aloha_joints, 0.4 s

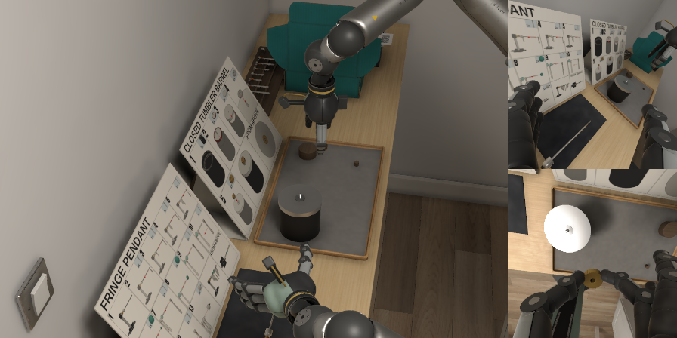R joints 133 9 -129 91 -59 43 -118, 553 -62 233, 0 0 -100, 29 -96 0, 18, tips 0 -18 144, 23 83 143, 0 17 146, -23 79 145. L joints 3 64 22 104 -68 26 163, 546 359 243, 55 -75 -36, -70 -65 30, 126, tips 0 76 145, 23 -74 147, 0 -74 147, -23 -74 147. Torso joints 690. Base. Camera 274 1233 1249, 25 -73 -64, -95 -30 -3
[0.061, 1.118, 0.389, 1.816, -1.182, 0.450, 2.854, 1.00, 0.000, 0.076, 0.145, 0.023, -0.074, 0.147, 0.000, -0.074, 0.147, -0.023, -0.074, 0.147, 2.329, 0.153, -2.244, 1.583, -1.036, 0.743, -2.057, 0.14, 0.000, -0.018, 0.144, 0.023, 0.083, 0.143, 0.000, 0.017, 0.146, -0.023, 0.079, 0.145, 0.690, 0.000, 0.000, 0.000]

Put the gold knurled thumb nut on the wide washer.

[0.060, 1.116, 0.391, 1.823, -1.182, 0.447, 2.858, 1.00, 0.000, 0.076, 0.145, 0.023, -0.074, 0.147, 0.000, -0.074, 0.147, -0.023, -0.074, 0.147, 2.252, -0.048, -2.346, 1.404, -0.861, 0.795, -2.507, 0.02, 0.000, -0.001, 0.137, 0.023, 0.081, 0.144, 0.000, -0.009, 0.134, -0.023, 0.078, 0.145, 0.690, 0.000, 0.000, 0.000]
